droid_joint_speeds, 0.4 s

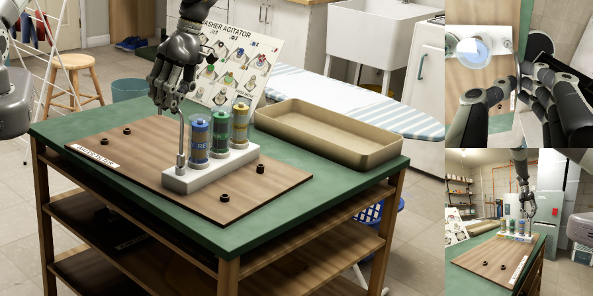R joints -67 62 -84 109 20 101 77, 489 65 238, -25 -10 -96, -78 -58 26, 3, tips 0 -14 175, 30 10 178, 0 13 179, -30 10 178. Torso joints 880. Base. Camera 280 -1326 754, 22 88 -41, 97 -22 5

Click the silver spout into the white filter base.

[0.02, 0.05, 0.05, 0.01, 0.08, -0.05, 0.00, 1.00, 0.000, 0.000, 0.000, 0.000, 0.000, 0.000, 0.000, 0.000, 0.000, 0.000, 0.000, 0.000, 0.000, 0.000, 0.000, 0.000]
